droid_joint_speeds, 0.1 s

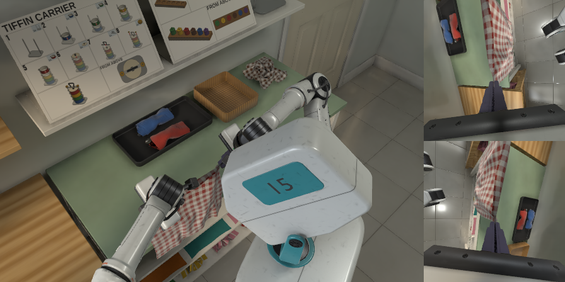R joints 128 58 -88 137 -78 102 7, 358 -244 1047, 43 -16 -89, 84 -31 45, 2. L joints 123 25 -95 110 -83 77 -24, 455 16 1046, 42 -16 -89, -84 31 -45, 2. Torso joints 290. Base. Camera 41 410 1942, 32 -59 -74, -87 -49 0

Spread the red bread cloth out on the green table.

[-0.13, 0.22, -0.07, -0.05, -0.10, 0.00, -0.30, 1.00, -0.10, -0.23, -0.05, -0.22, 0.02, 0.03, -0.01, 1.00, 0.000, 0.000, 0.000, 0.00]
